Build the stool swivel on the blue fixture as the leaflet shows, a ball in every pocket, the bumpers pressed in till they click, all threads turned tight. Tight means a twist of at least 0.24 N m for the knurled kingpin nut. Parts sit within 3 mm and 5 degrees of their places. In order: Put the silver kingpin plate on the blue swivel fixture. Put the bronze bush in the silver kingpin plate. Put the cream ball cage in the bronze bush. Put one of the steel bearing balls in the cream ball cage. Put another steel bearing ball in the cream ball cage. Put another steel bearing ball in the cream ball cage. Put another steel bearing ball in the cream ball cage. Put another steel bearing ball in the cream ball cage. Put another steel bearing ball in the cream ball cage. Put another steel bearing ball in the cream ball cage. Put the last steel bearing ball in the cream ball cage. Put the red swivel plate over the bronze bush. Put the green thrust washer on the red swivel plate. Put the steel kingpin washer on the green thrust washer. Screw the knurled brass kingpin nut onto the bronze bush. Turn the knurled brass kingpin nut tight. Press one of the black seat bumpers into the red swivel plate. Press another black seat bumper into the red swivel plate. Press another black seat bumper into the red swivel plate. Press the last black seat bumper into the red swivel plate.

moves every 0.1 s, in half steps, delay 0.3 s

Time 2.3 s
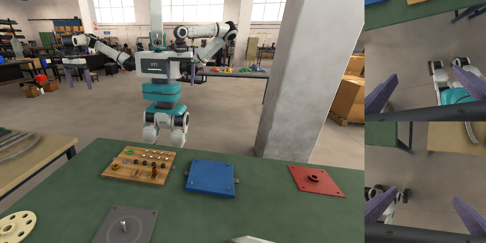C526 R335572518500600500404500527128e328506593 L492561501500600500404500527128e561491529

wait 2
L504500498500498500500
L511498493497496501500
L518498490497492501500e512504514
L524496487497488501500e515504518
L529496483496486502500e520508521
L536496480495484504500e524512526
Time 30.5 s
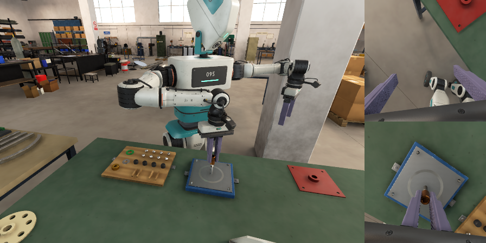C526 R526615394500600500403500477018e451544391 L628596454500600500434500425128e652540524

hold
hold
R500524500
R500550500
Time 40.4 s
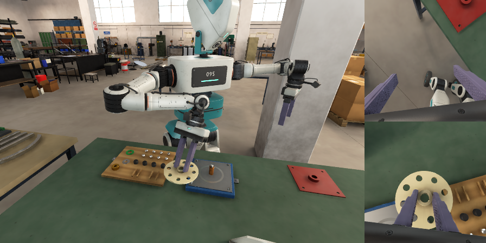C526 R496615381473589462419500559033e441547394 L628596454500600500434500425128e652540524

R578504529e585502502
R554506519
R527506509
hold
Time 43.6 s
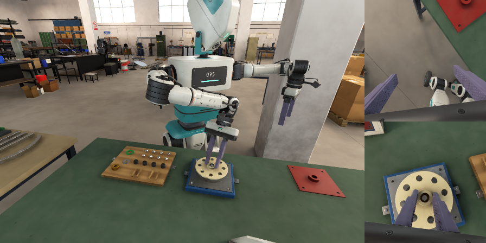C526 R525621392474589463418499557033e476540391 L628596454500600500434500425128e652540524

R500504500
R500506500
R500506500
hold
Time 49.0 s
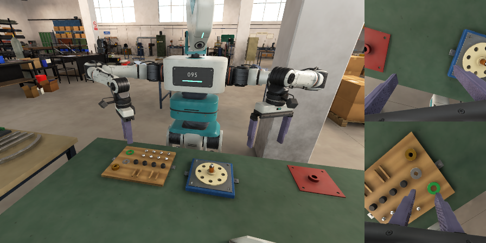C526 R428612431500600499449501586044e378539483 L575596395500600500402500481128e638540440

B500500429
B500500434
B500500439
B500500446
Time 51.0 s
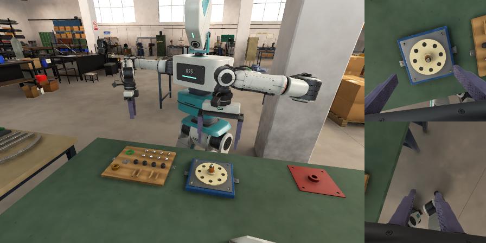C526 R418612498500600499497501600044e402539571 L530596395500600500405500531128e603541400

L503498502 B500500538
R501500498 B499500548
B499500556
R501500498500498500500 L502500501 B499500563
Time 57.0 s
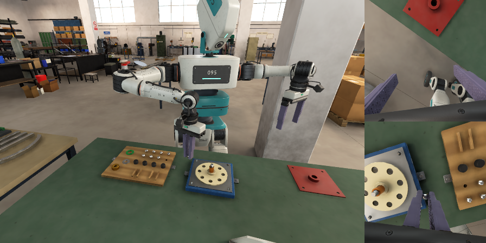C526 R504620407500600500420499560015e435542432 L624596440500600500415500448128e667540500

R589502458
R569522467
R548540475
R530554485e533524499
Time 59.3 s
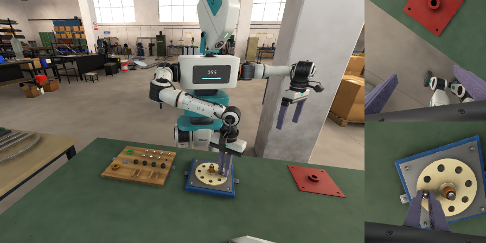C526 R538630391500600500420500560015e472549423 L624596440500600500415500448128e667540500

hold
R499482502
R496450502
R490434505
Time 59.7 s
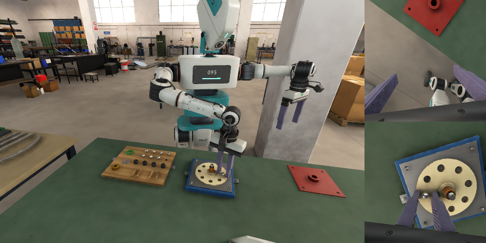C526 R538630391500600500420500560028e472549423 L624596440500600500415500448128e667540500

R480442514
R461462526e454470503
R435482542
R415498556
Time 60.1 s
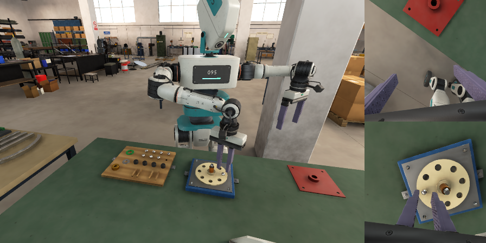C526 R537620392500600500420500560028e468543423 L624596440500600500415500448128e667540500

R407508561
R407512561
R406518562e403498540
R406522562
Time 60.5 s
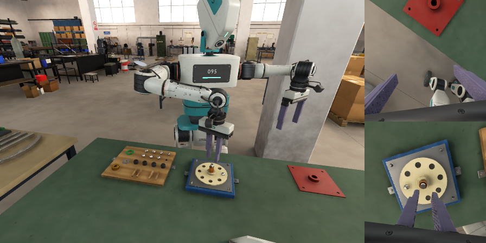C526 R525616400500600499420501560028e454540425 L624596440500600500415500448128e667540500

R406520562
R406520562
R406522562
R415520556
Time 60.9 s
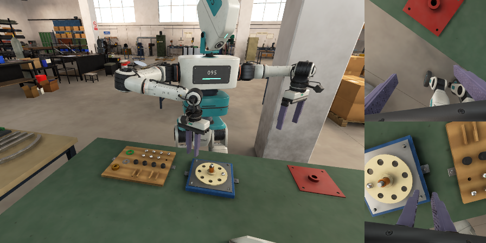C526 R502620414501600499420501560028e427541436 L624596440500600500415500448128e667541500

R427518547
R450512533
R479504515
hold
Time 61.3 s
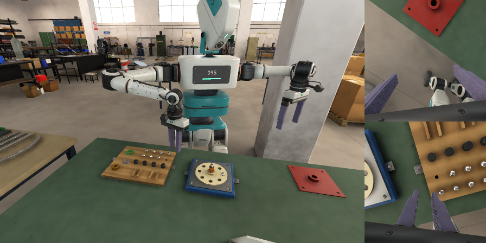C526 R484624426501600499420501560028e413543448 L624596440500600500415500448128e667541500

hold
hold
R497522501
R498540503
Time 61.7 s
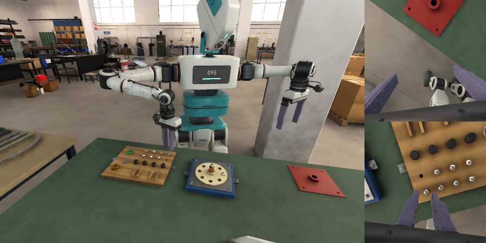C526 R478625430500600500420500560028e408544454 L624596440500600500415500448128e667541500

R499542502e503508495
R500532500
R500518500
hold
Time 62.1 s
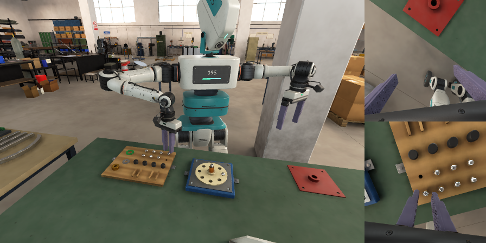C526 R478630430500600500420500560028e408546454 L624596440500600500415500448128e667541500

hold
hold
R500500500500500500485
hold
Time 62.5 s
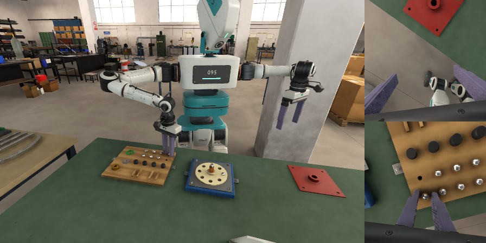C526 R478634431500600500420500560028e409547453 L624596440500600500415500448128e667540500

hold
hold
R505486496
R511464490
R530456474
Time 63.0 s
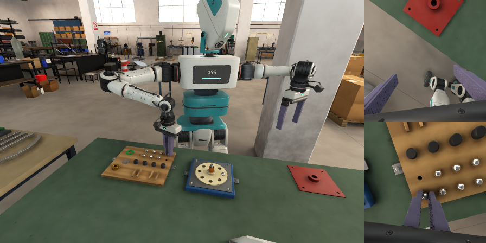C526 R478634431500600500420500560015e409547453 L624596440500600500415500448128e667540500

R555462452
R575470433
R583474429e581484428
R583474429
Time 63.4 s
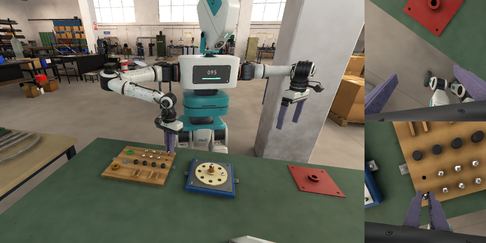C526 R481628428500600500420500560015e411545451 L624596440500600500415500448128e667540500

R583474429
R584474427
R584474427
R584478427
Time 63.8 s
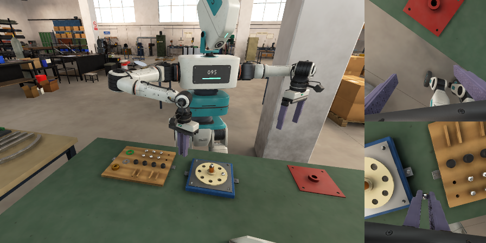C526 R498622413499600501420499560015e428542436 L624596440500600500415500448128e667540500

R584484427e600494470
R577498430e598500477
R568516438
R549538455
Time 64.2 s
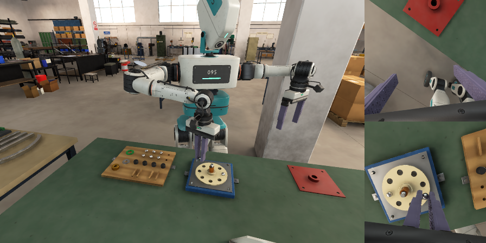C526 R516617397500600501420499560015e448541426 L624596440500600500415500448128e667540500

R529554471
R512550484
R504526493
R499506497
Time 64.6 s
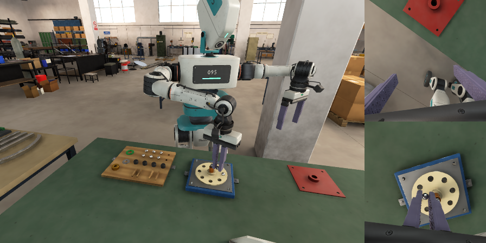C526 R532621384500600501420499560015e470545423 L624596440500600500415500448128e667540500

hold
hold
hold
R500510500
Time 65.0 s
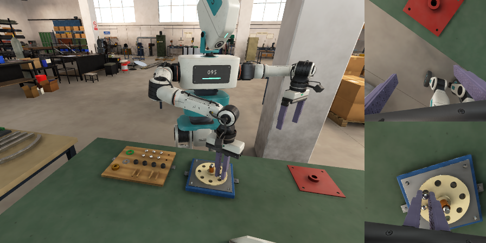C526 R533626383500600500420500560015e471547423 L624596440500600500415500448128e667540500

R502518501
R502520501
R500514500
R498508499
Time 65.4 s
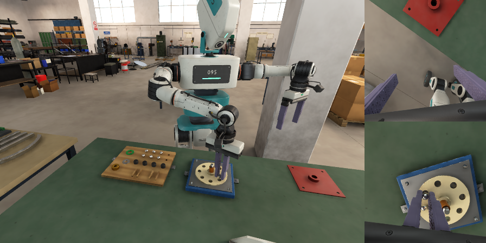C526 R533627383500600500420500560015e471548423 L624596440500600500415500448128e667540500

hold
hold
hold
R500500500500500500513
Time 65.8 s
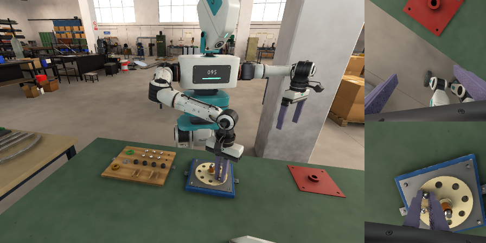C526 R533630383500600500420500560015e471550423 L624596440500600500415500448128e667540500

hold
hold
hold
R499484502
R497454501
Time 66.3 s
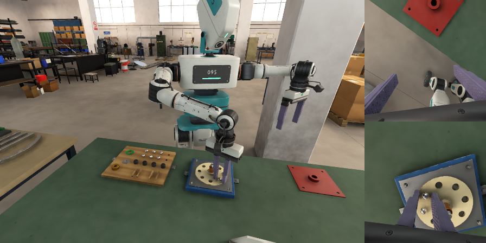C526 R533630383500600500420500560028e471550423 L624596440500600500415500448128e667540500

R492436505500502500500e483462497
R485440510e479460499
R464458520500502500500
R442480535500504500500
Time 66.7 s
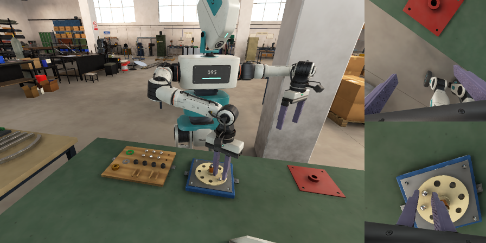C526 R532622383500600500420500560028e469545423 L624596440500600500415500448128e667540500

R421496546
R412504552502502501500
R409510555502502501500
R407514553503504499500e407498537
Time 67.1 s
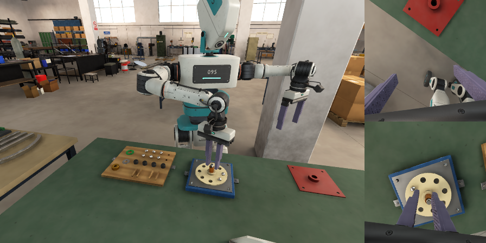C526 R523616389500600499421501562028e459541423 L624596440500600500415500448128e667540500

R407518553
R409518555502502501500
R409518555502502501500
R409518555502504501500
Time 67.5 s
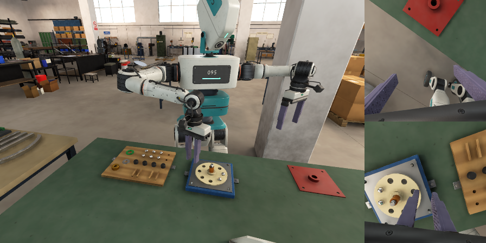C526 R501619401501600499423501564028e433541433 L624596440500600500415500448128e667541500

R409518555
R409518555502502501500e430506577
R416516550502504501500e439502578
R431514540
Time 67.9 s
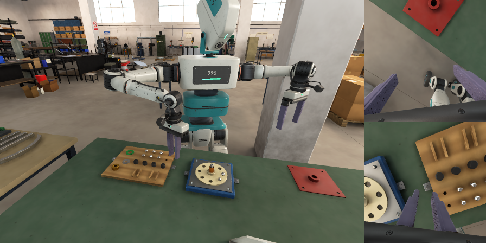C526 R481623413501600499424501565028e414543447 L624596440500600500415500448128e667541500

R454510526
R478504513
hold
hold
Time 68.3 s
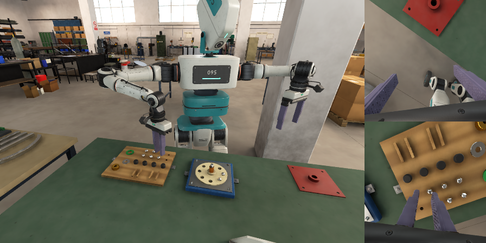C526 R467625421501600499425501567028e405544460 L624596440500600500415500448128e667540500

hold
R503520499
R504540500
R502542501
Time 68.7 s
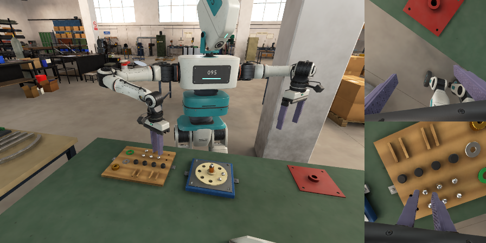C526 R465626422500600500425500566028e403544462 L624596440500600500415500448128e667540500

R501532498
R500518500500502500500
hold
hold
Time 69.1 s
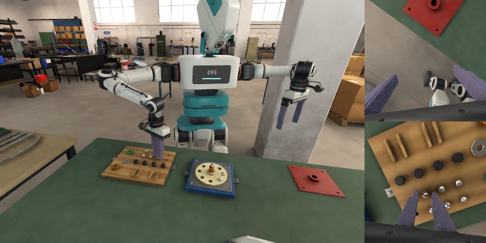C526 R466634422500600500425500566028e404546461 L624596440500600500415500448128e667540500

hold
R500500500500500500485
hold
hold
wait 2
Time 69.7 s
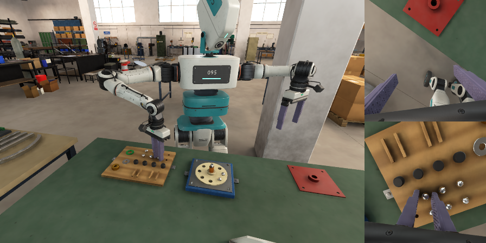C526 R466634422500600500426500567028e404547460 L624596440500600500415500448128e667540500

hold
R503488499
R508468498
R530460490
R559466480e536486445
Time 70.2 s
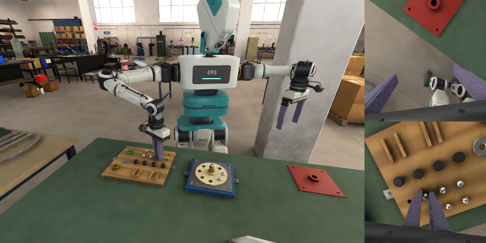C526 R466634422500600500426500567015e404547460 L624596440500600500415500448128e667540500

R582476473e553488427
R593480470e567490421
R595480471e576490425
R596480469
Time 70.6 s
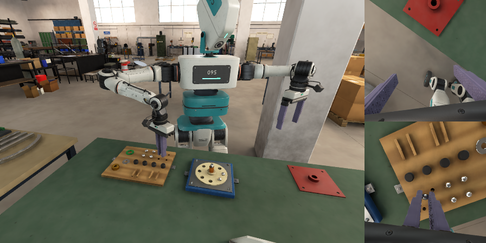C526 R473627420500600500426500567015e408545455 L624596440500600500415500448128e667540500

R596482469
R598480470
R595480471
R595482471e590490459
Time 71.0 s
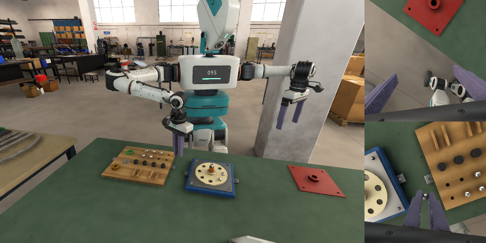C526 R493623413500600500426499567015e424542439 L624596440500600500415500448128e667541500

R595482471
R596482469
R584498474
R565518478
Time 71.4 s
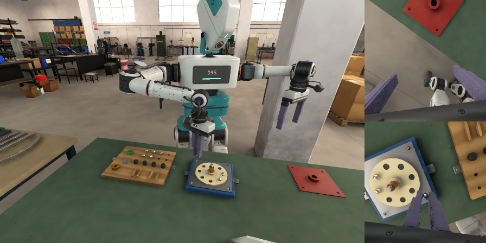C526 R514619407500600501426499567015e443541428 L624596440500600500415500448128e667541500

R545536483
R531548488
R520542494
hold
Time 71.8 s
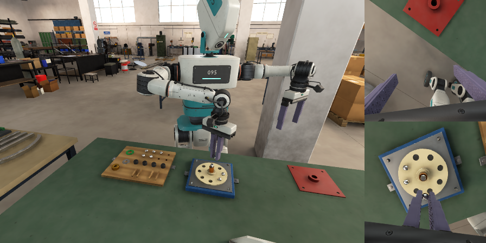C526 R532618402500600501426499567015e461542423 L624596440500600500415500448128e667540500

hold
hold
hold
R500510500
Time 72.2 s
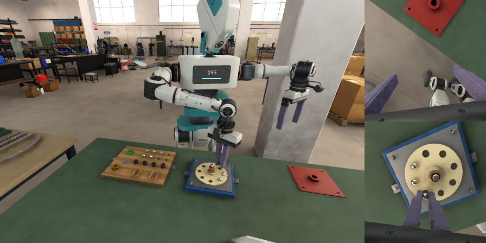C526 R537626400500600500426500567015e466547423 L624596440500600500415500448128e667540500

R500520500e503500499
R499520502e503502499 Le500498500
R500514500
R498508499
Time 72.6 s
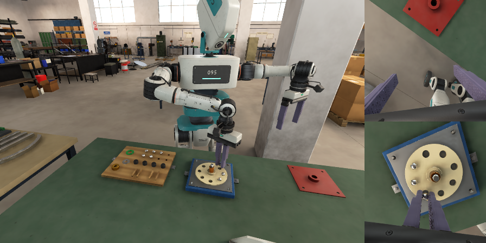C526 R537627400500600500426500567015e466547423 L624596440500600500415500448128e667541500

hold
hold
hold
R500500500500500500513
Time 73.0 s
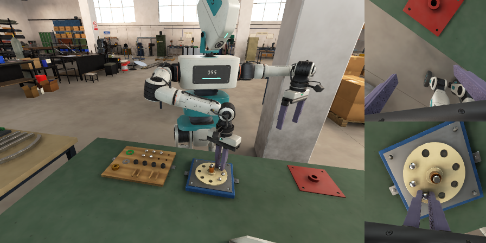C526 R537630400500600500426500567015e466548423 L624596440500600500415500448128e667540500

hold
hold
hold
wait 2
R499482502
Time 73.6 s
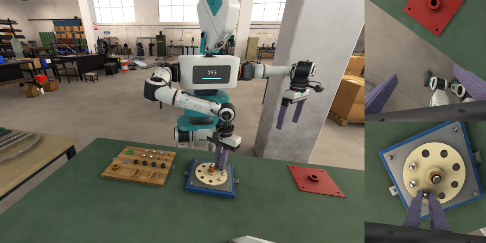C526 R537630400500600500426500567025e466548423 L624596440500600500415500448128e667540500

R496448502
R487432506
R468440514
R444464527
